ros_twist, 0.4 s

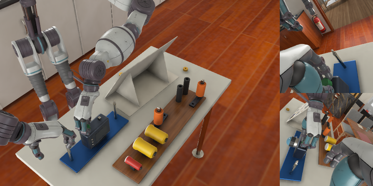R 764 -287 263, 0 0 -100, 11 99 0, 77, tips 22 9 153, 34 107 155, 9 106 155. L 660 -110 149, 0 1 -100, -65 76 1, 14, tips 24 -40 152, 34 -74 153, 8 -76 153. Base. Camera 1388 -404 1080, -56 45 -70, 63 78 0

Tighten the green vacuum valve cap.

right_twist: {linear: {x: 0.000, y: 0.000, z: 0.000}, angular: {x: 0.00, y: 0.00, z: 0.00}}
right_gripper: {position: 0.077}
right_thumb: {thumb_x: 0.000, thumb_y: 0.000, thumb_z: 0.000}
right_index: {index_x: 0.000, index_y: 0.000, index_z: 0.000}
right_middle: {middle_x: 0.000, middle_y: 0.000, middle_z: 0.000}
left_twist: {linear: {x: 0.001, y: 0.000, z: 0.000}, angular: {x: -0.01, y: 0.00, z: -1.17}}
left_gripper: {position: 0.001}
left_thumb: {thumb_x: -0.004, thumb_y: 0.019, thumb_z: 0.010}
left_index: {index_x: 0.002, index_y: -0.012, index_z: 0.005}
left_middle: {middle_x: 0.001, middle_y: -0.009, middle_z: 0.006}
cmd_vel: {linear: {x: 0.000, y: 0.000}, angular: {z: 0.000}}
